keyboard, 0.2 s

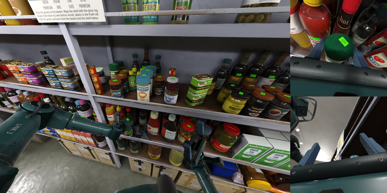R 183 323 213, -28 -96 7, 67 -14 73, 105. L -135 555 468, 9 58 81, 99 -1 -11, 66. Base. Head 10 35. Camera 1438, 0 57 82, 100 0 0

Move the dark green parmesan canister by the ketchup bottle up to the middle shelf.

L> r19 s1 x9
